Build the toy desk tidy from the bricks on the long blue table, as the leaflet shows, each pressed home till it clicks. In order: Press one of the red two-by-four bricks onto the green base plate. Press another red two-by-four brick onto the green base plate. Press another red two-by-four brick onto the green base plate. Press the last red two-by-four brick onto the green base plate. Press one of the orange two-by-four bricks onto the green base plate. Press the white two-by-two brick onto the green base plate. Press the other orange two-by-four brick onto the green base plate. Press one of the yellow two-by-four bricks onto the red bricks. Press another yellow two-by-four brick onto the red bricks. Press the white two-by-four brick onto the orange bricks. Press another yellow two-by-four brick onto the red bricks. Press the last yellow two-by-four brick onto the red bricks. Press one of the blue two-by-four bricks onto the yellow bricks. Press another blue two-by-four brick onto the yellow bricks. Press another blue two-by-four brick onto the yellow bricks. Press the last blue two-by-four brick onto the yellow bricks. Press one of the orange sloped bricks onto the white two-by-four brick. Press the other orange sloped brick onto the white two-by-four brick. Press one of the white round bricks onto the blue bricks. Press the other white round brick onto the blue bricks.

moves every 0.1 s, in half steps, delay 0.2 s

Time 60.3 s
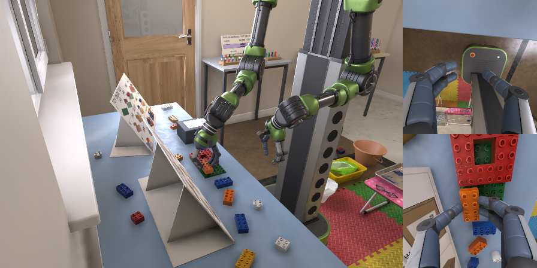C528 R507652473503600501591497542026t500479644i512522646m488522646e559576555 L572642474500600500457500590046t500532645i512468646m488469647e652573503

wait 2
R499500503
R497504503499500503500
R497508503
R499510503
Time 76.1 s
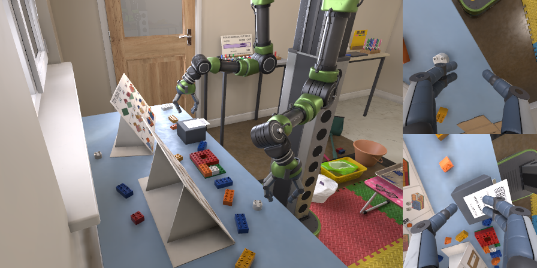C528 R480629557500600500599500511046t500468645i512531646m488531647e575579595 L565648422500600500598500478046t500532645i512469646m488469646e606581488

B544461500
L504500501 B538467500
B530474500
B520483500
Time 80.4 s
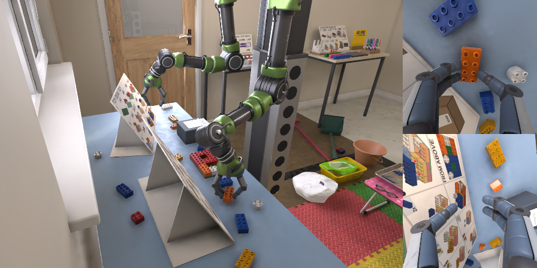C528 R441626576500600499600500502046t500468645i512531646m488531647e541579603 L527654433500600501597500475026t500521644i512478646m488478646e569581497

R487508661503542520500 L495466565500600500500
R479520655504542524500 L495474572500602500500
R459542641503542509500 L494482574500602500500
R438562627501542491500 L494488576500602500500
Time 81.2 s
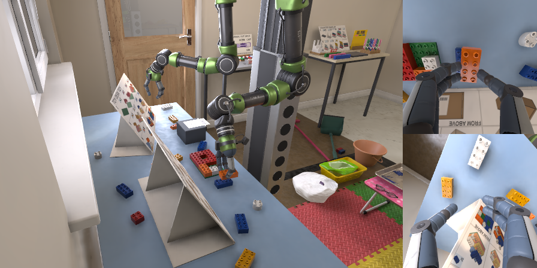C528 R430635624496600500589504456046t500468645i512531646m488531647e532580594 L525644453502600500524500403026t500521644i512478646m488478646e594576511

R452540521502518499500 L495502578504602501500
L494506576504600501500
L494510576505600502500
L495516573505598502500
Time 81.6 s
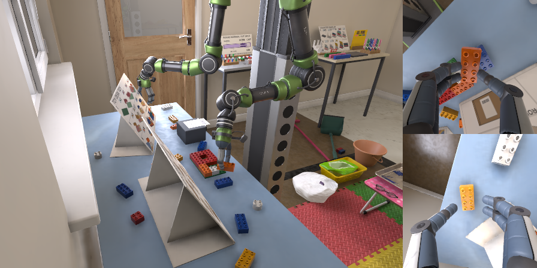C528 R417647633501600499580499440046t500468645i512531646m488531647e513580599 L524644466503600500465501406026t500521644i512478646m488478646e608571512

L495518565505588502500
L495520553504572501500
L495526534503546501500
L493532517
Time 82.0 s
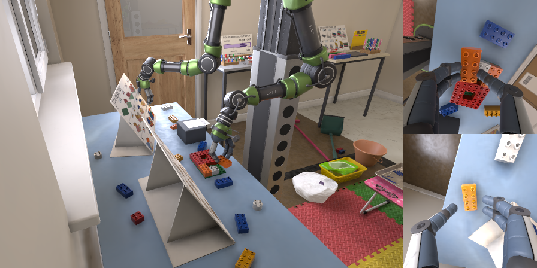C528 R416648633500600500579500439046t500468645i512531646m488531647e512580600 L523646478504600500420503440026t500521644i512478646m488478646e615568509

L494534508503508501500
L495530504
L497520503
hold
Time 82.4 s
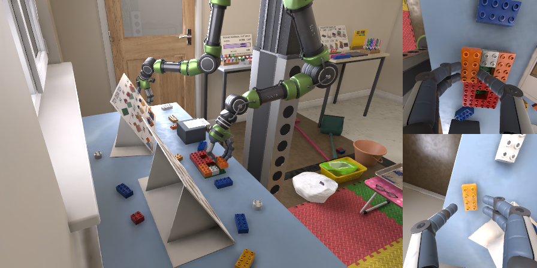C528 R416648633500600500579500439046t500468645i512531646m488531647e512580600 L521651482503600500409503458026t500521644i512478646m488478646e615568508

hold
hold
hold
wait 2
R501498497
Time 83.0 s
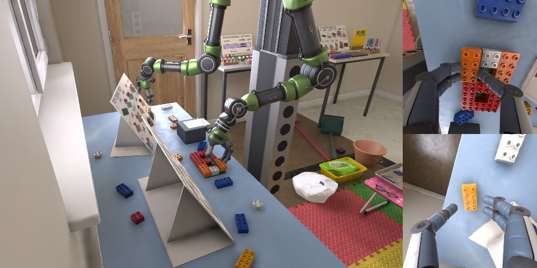C528 R416648633500600500579500439046t500468645i512531646m488531647e512580600 L521654483503600501409503458026t500521644i512478646m488478646e614569508

hold
Lt500481493i500518494
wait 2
R503522501t500502500i500499500m500498500 L497500499
R503542501t500506499i500496500m500495499 L496502499
R503554501t500502500i500499500m500498500 L494502500
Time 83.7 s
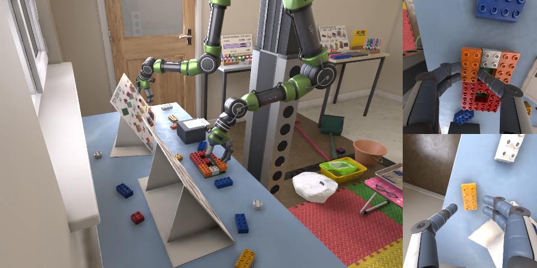C528 R416648633500600500579500439046t500468645i512531646m488531647e512580599 L521654483503600501409503458026t500521644i512478646m488478646e614569508

R500548500t500508498i500494499m500493498 L496502499
R500532500t500502500i500498500m500497500 L498506501
Rt500503501i500496501m500496501 L500510500
Rt500502501i500497501m500497501 L502514499
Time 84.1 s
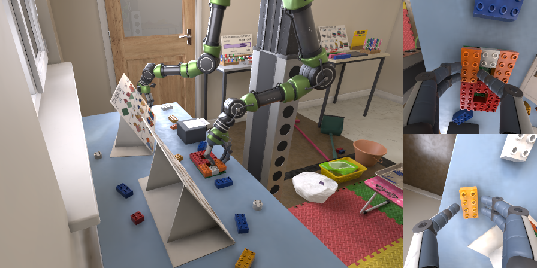C528 R416656633500600500579500439035t500474644i512527646m488526646e511580600 L520654483503600501409503458026t500521644i512478646m488478646e614569507

Rt500503501i500496501m500496501 L504516499
Rt500505500i500495500m500494500 L504518499503500501500
Rt500500501i500494500m500499500 L504522499503498503500t500485495i500513496m500514496
Rt500503499i500497499m500497499 L504512499501498504500t500495499i500505499m500505499
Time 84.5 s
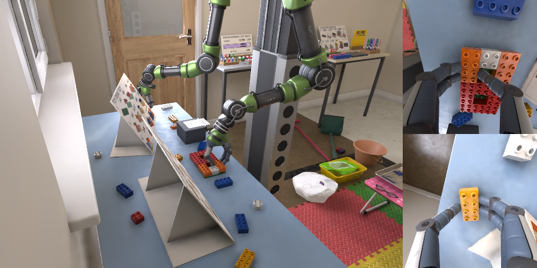C528 R416657633500600500579500439030t500476646i512524647m488523647e510580600 L520655483503600501409503458026t500521644i512478646m488478646e613569507

Rt500511496i500492497m500491497 L504502499498498505500t500501500i500499500m500499500
Rt500520492i500486495m500484495 L504494499t500502500i500498500m500498500
Rt500523490i500483494m500482493 L504488499i500499500m500499500
Ri500483494 L502470499498500501500t500501500i500499500m500499500
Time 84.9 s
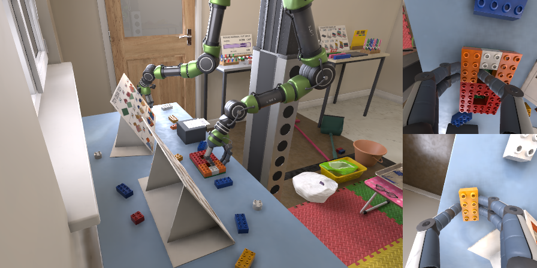C528 R416657633500600500579500439027t500478645i512522647m488522647e511580600 L520656483501600501409501457029t500522645i512477646m488477646e613569508

Rm500481493 L501456497497500503500t500502500i500498500m500498500
Ri500482494 L488464477494500513500t500503500
L475486458491500522500t500503500m500498500
L475506458490500520500t500503500
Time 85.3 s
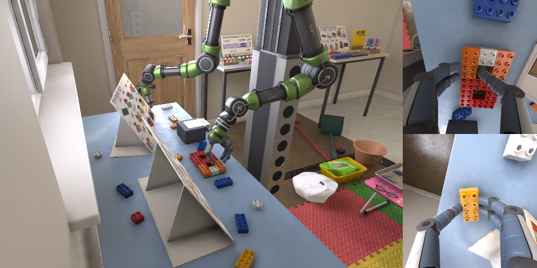C528 R416657633500600500579500439026t500479644i512522647m488521647e511580600 L520651482499600499409499457032t500524645i512475646m488475646e615568507

L485514474494500513500t500502501
L495518491i500499501
L501520497
L502522499
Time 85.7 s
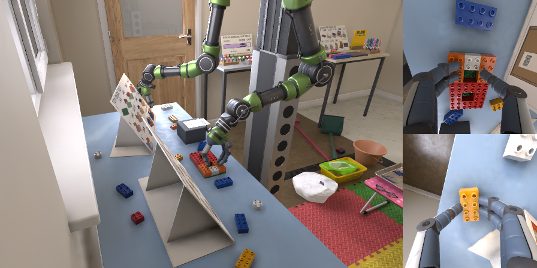C528 R416657633500600500579500439026t500479644i512522647m488521647e511580600 L516651476489599495410488458037t500528645i512474646m488473646e614568513

L502526499m500500501
L502526499m500499502
Li500498501
Li500497501m500498503
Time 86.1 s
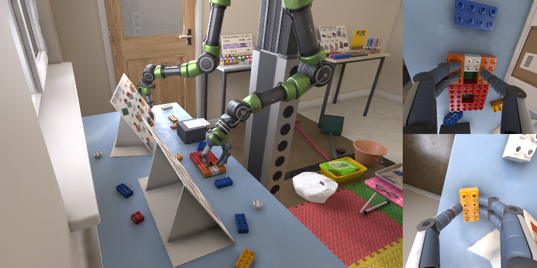C528 R416657633500600500579500439026t500479644i512522647m488521647e510580600 L516652476490599495410489458036t500528646i512475646m488474644e613568513

Lm500497504
Li500496502
Li500495502m500496505
hold
Lm500495505
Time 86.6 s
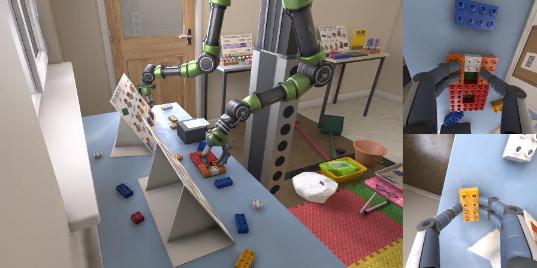C528 R416657633500600500579500439026t500479644i512522647m488521647e510580600 L516653476490599496410489459036t500528646i512475646m488475644e613568513

R497500497 Li500494502
Lm500494505
Rt500520492 Li500494502
R497500499 Li500494502m500494505
Li500493502m500494505
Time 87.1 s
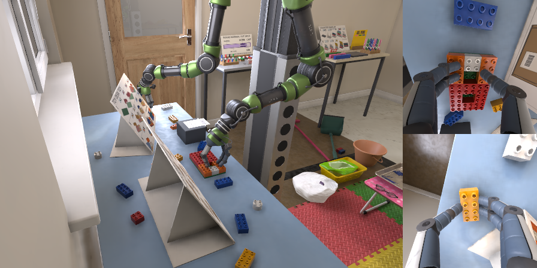C528 R416657633500600500579500439026t500479644i512522647m488521647e510580600 L516652476490599496409489459036t500528646i512474646m488474645e613569513

hold
Lm500493505
R499492498 L504510499
R499480498 L504480499i500493501
R514468493500510500500 L497456486499486503500t500508500i500485500m500483504
R545458484503526501500 L487442462501466502500t500516500i500477499m500474501
R581452472503542501500 L477446432504444501500t500519500i500483499m500481497
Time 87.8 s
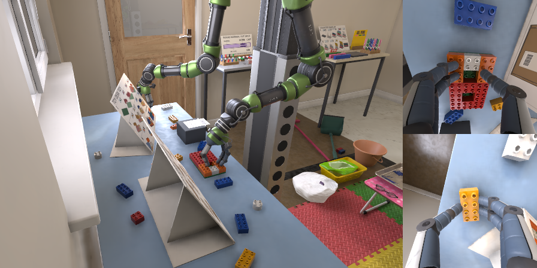C528 R416656633500600500579500439026t500479644i512522647m488521647e511580600 L516651477490599496410489458041t500528646i512469648m488471650e613568513

R610446456503552501500 L471460402508426499500i500492499m500492496
R618442438501552497500 L476476381509416497500m500500497
R616444420500546494500 L489488369509410497500
R606450402501534491500 L511496365509410495500
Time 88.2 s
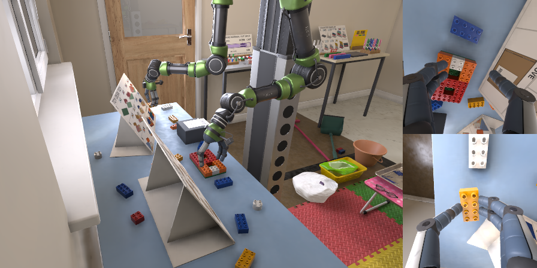C528 R429648628499600501563501423026t500479644i512522647m488521647e522581597 L512642465491600496428491432078t500546646i512452647m488452648e608571514

R595456389501520489500 L536498369506408494500
R586462380500506487500 L560498380506408494500
R579466374498490488500 L582500394506408492500
R577472368499476492500 L590500410504416492500
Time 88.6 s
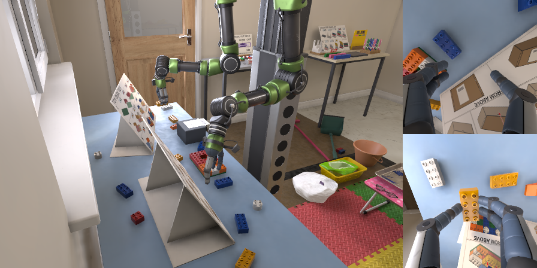C528 R446639612503600502548500412026t500479644i512522647m488521647e538579597 L514641443495600498472497404078t500548646i512453647m488453647e591577513

R578478363498464494500 L585500433504430492500
R578480363496454499500 L563498455500450494500
R579482365494444502500 L537500479501472496500
R579484367492434503500
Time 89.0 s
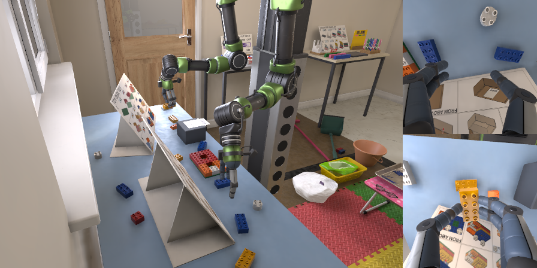C528 R459634590507600503559499419026t500479644i512522647m488521647e545577605 L528641428498600500518500402078t500548646i512453647m488453647e581579511

R579484367492424503500
R579484365492418503500
R578486363496416499500
R577490362497416499500
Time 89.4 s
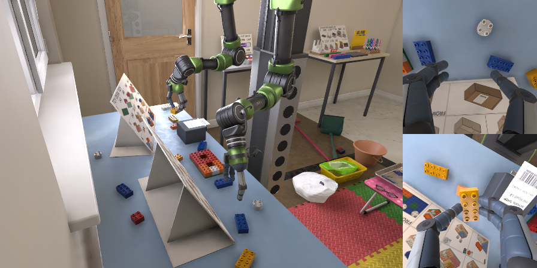C528 R472631567503600503585499447026t500479644i512522647m488521647e544575619 L531641426500600500526500404078t500548646i512453647m488453647e580579511

R577494360501418496500
R577502362503422497500
R578512363505428496500
R581524365503438497500
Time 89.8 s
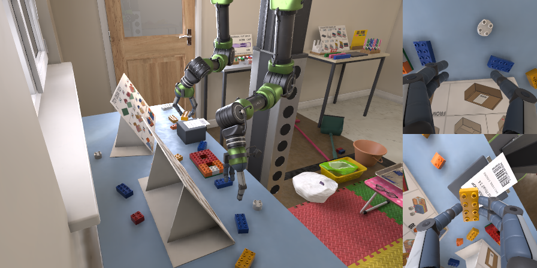C528 R485629545501600504600499492026t500479644i512522647m488521647e532577623 L531641426500600500526500403078t500548646i512453647m488453647e580579511

R579536367501446496500
R579550372498456494500
R577562379494464496500
R571564391490474497500
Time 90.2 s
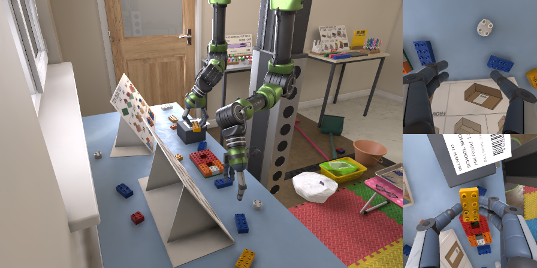C528 R497633522501600507596497527026t500479644i512522647m488521647e523580611 L531641426500600500526500403078t500548646i512453647m488453647e580579511

R560558410488482496500
R544550436490488497500
R526546466
R513538487
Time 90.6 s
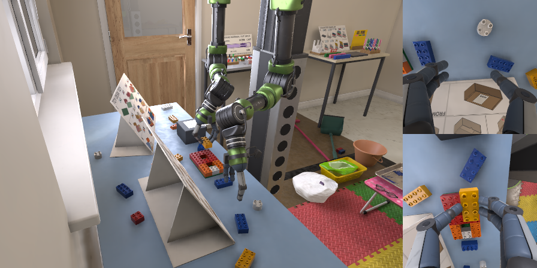C528 R508644505501600503591497541026t500479644i512522647m488521647e521581597 L531642426500600500526500403078t500548646i512453647m488453647e580579511

hold
R501510502
hold
hold
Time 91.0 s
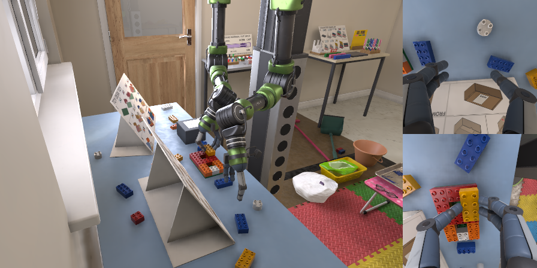C528 R511649502502600502590497543026t500479644i512522647m488521647e522581593 L531642426500600500526500403078t500548646i512453647m488453647e580579511

Rt500519493i500481493
hold
hold
R501498504
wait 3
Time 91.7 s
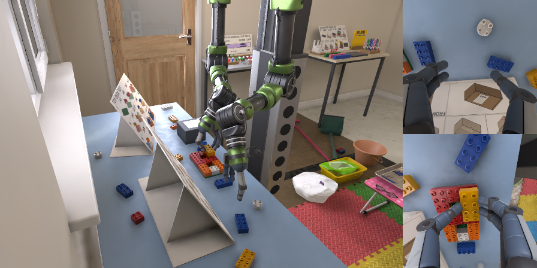C528 R511650502502600502590497543026t500479644i512522646m488521647e522581594 L531642426500600500526500403078t500548646i512453647m488453647e580579511

R503500503500498500500
R504500505499496498500
R504504505
R501508504
R501514502
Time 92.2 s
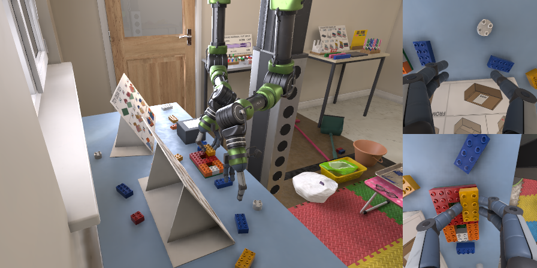C528 R511650502502600502590497544026t500479644i512522646m488521647e522581594 L531642426500600500526500403078t500548646i512453647m488453647e580579511

R501520502
R501528502
R501532504
R501532504
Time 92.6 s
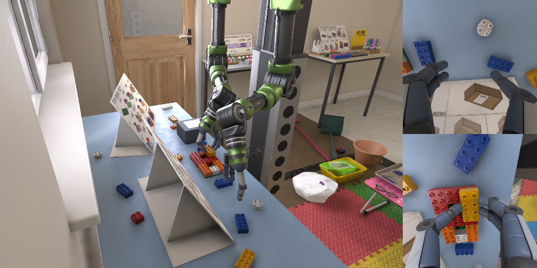C528 R511651502503600501590497544025t500479644i512522646m488521646e522581594 L531641426500600500526500403078t500548646i512453647m488453647e580579511

Rt500521492i500483495m500482494
hold
hold
R501508504t500516494i500487496m500486496
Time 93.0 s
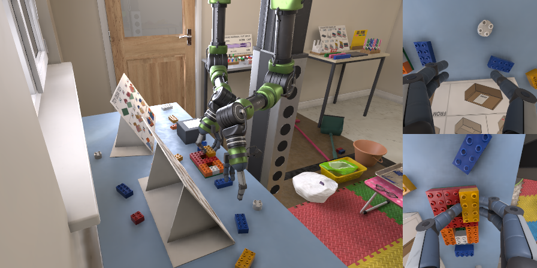C528 R511652502503600501590497544025t500479644i512522646m488521646e522581594 L531641427500600500526500403078t500548646i512453647m488453647e580579511

R501496504t500505499i500495499m500495499
R501492504t500499500i500501500m500501500
R501490502t500498500i500502500m500502500 L498498505
R501472502t500497500i500503500m500503500 L481496532504508494500
R499450504500502500500t500500499i500499500m500499500 L463496565506520487500
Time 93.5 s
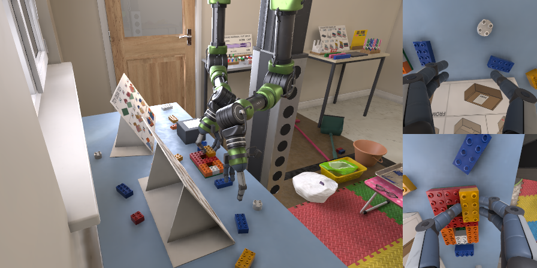C528 R511652502503600501590497544028t500478644i512523646m488522646e522581594 L531642426500600500526500403078t500548646i512453647m488453647e580579511

R492430520501508502500t500495500i500504500m500505500 L441494600507534483500
R482424540501518502500t500494501i500505500m500506500 L429492621505546484500
R461430572501526502500t500493501i500506500 L423490634499554490500
R441442598500532500500t500496501m500504500 L423492638492560496500
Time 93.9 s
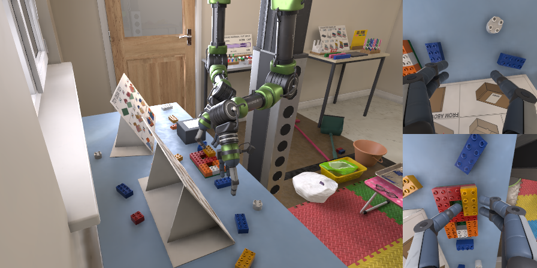C528 R511645503503600501590497543032t500476644i512525646m488524646e522581596 L526641435506600502517501402078t500548646i512453647m488453647e582579510

R421462616501534502500t500497501 L426494642489564506500
R408478620501536502500 L426498642487566511500
R401492618501536502500 L426500642490572514500
R395498614501536502500 L423502640491580511500
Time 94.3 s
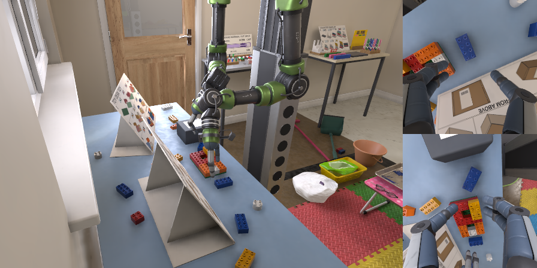C528 R502634517503600501596497528044t500469645i512530646m488530646e522580607 L513640457511599496484497401078t500548646i512453647m488453647e591578505

R394500610501536502500 L422504637496588508500
R391500607503536503500 L416506630503588503500
R389500608503538503500 L399518606513560500500
R389502608501538504500 L385530577518526498500
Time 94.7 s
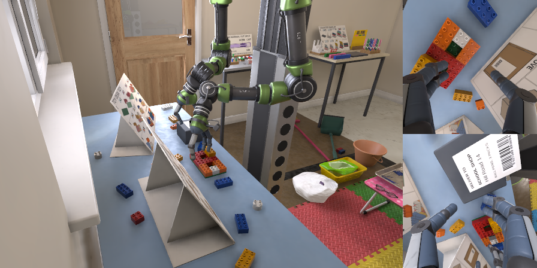C528 R485633536503600500600497507046t500468646i512530646m488531646e529578619 L500640480501599486444489418078t500548646i512453647m488453647e594577495

R390502612501538504500 L386538539521488499500
R393502615501536504500 L405536511518468498500
R397500620501536504500 L442524497515470499500
R405500623501536504500 L473512495506482500500
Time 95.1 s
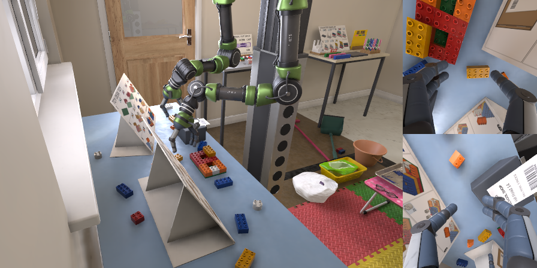C528 R466633554502600500599498485046t500468646i512530646m488531646e539577617 L482644495499600494426495433078t500548646i512453647m488453647e580580495

R415500628503536503500 L495502498503494501500
R425500633503536503500
R436502640503536503500
R449506646501536502500
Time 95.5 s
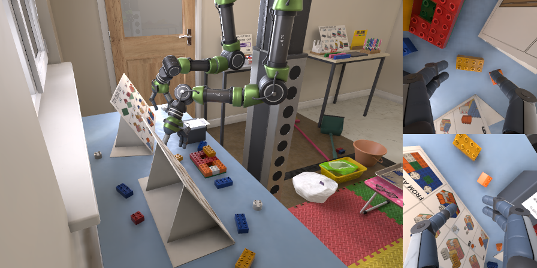C528 R450633574502600499594498465046t500468646i512530646m488531646e542578607 L474648495500600500436500423078t500548646i512453647m488453647e570581497

R467512651503538501500
R485520653503538501500
R503532651503536503500
R517540649503536503500
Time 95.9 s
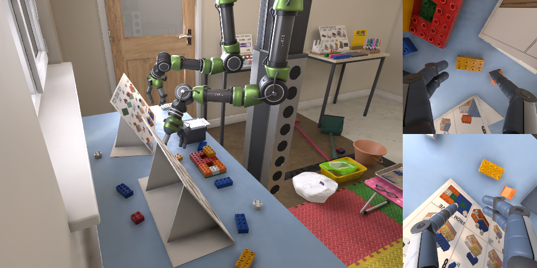C528 R440634598501600499584498446046t500468646i512530646m488531646e540579599 L474648495500600500436500423078t500548646i512453647m488453647e570581497

R532548643503536501500
R540550636503536501500
R542548617503532501500
R538540593503526501500
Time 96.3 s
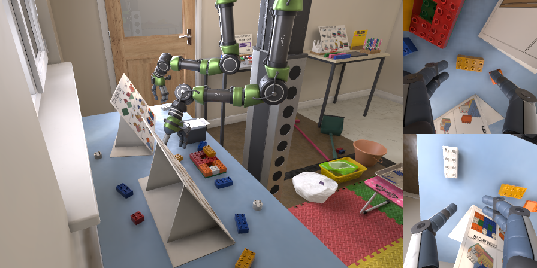C528 R442640623501600499571499429046t500468646i512530646m488531646e538579593 L474647495500600500436500423078t500548646i512453647m488453647e571581497

R526526557
hold
hold
hold
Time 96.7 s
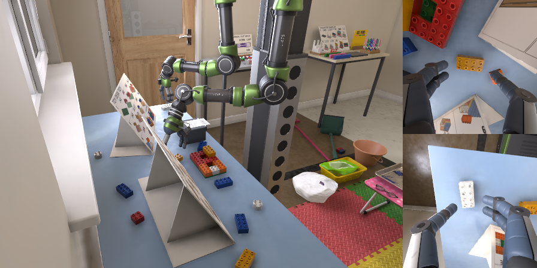C528 R448647640500600499558499419046t500468646i512530646m488531646e536580590 L474647495500600500436500423078t500548646i512453647m488453647e570581497

hold
L502522499500506500500t500498500i500502500m500501500
L500544500500510500500t500493500i500505500m500505500
L502556499t500498500i500502500m500501500
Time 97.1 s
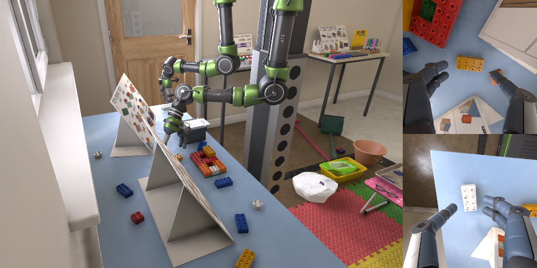C528 R448648641500600500558500419046t500468646i512530646m488531646e536580590 L474648495500600500436500423078t500548646i512453647m488453647e570581497

L502548499t500490499i500508500m500508500
L502530499t500501500i500501500m500501500
R503498501
L500504500
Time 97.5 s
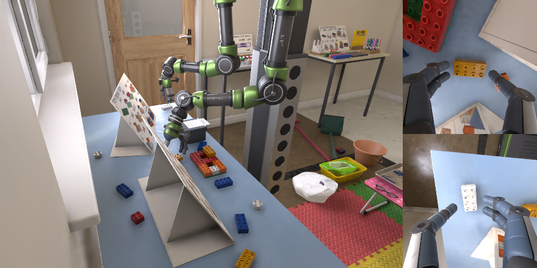C528 R448648641500600500558500419046t500468646i512530646m488531646e536580590 L474655495500600500433500426070t500543645i512456647m488456647e570581497

Lt500495500i500505500m500504500
Lt500495500i500505500
Lt500495500i500505500m500505500
Lt500495500i500505500m500505500
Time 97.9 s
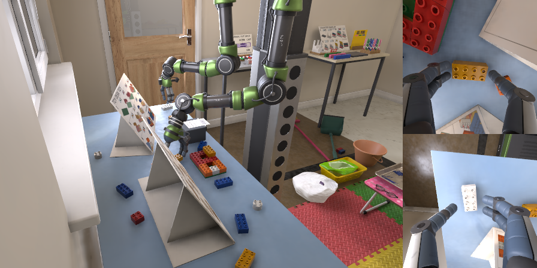C528 R448648641500600500558500419046t500468646i512530646m488531646e536580590 L474657495500600500433500426069t500543646i512458647m488457647e569581497

Lt500500499i500500499m500505500
Lt500492499i500506499m500506499
Lt500483497i500513498m500512498
Lt500475494i500518497m500517496
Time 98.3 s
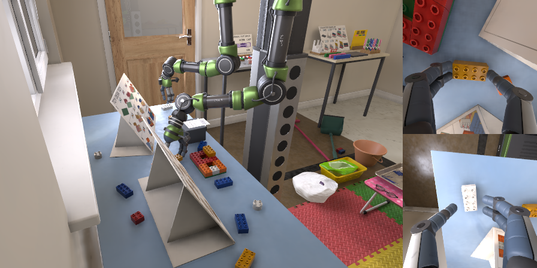C528 R448648641500600500558500419046t500468646i512530646m488531646e536580590 L474657494500600500433500426061t500540645i512462646m488462647e569581497

hold
Lt500476494i500519497m500519496
Li500520497
hold
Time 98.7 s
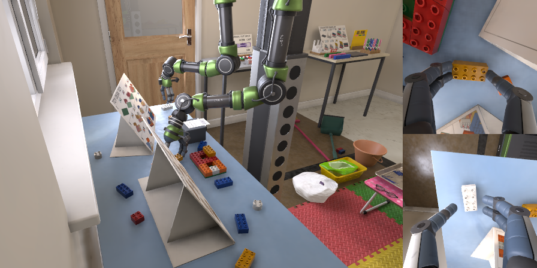C528 R448648641500600500558500419046t500468646i512530646m488531646e536580590 L474657494500600500433500426058t500537645i512462646m488462646e569581497

hold
L502486499
L504470499500502500500
L510444499500508500500
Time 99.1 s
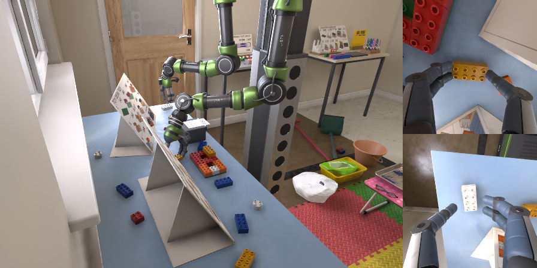C528 R448648641500600500558500419046t500468646i512530646m488531646e536580590 L474657494500600500433500426058t500537645i512462646m488462646e569581497

L520422497500514500500
L546404493500522500500
L574402487502526499500
L606420483501530497500
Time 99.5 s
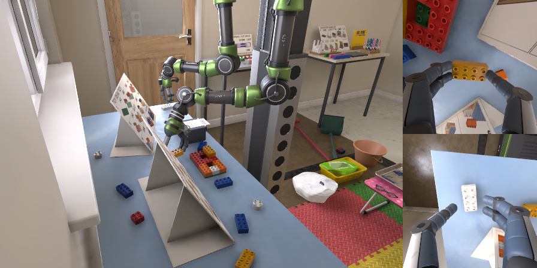C528 R448648641500600500558500419046t500468646i512530646m488531646e536580590 L476648494500600500429500429058t500537645i512462646m488462646e572581497

L626448480501530497500
L636488477499530498500
L636520477499530498500
L616542481499526498500
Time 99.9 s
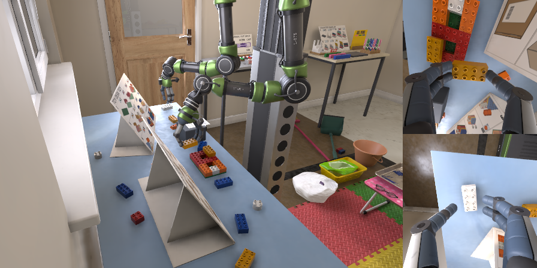C528 R448648641500600500558500419046t500468646i512530646m488531646e536580590 L493635491501600500418501442058t500537645i512462646m488462646e590579496

R500500500 L590550486500522500500
L553548495
L525544500500506500500
L506538504
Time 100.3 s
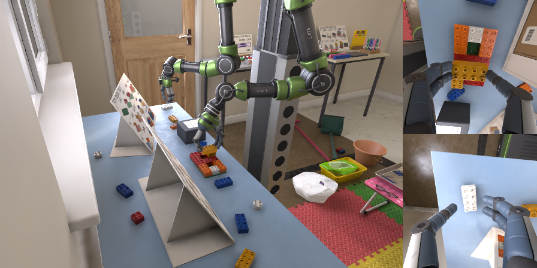C528 R449648641500600500558500419046t500468646i512530646m488531646e536580590 L511642488501600500411501455058t500537645i512462646m488462646e610571498

L499530504
L499518503
hold
hold
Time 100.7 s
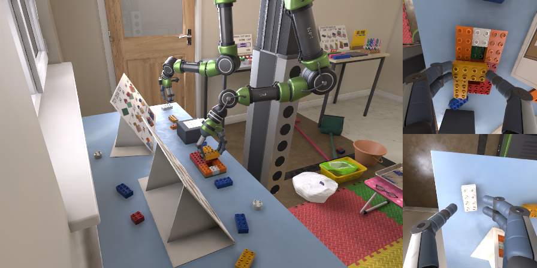C528 R448648641500600500558500419046t500468646i512530646m488531646e536580590 L513648489501600500410501456058t500537645i512462646m488462646e612571498

hold
R500522500t500501500 L501504502
R497542499t500505499i500497500m500497500 L499506504499500498500
R497554499t500503500 L498508505
R497548499t500505499i500496500m500496500 L498506505
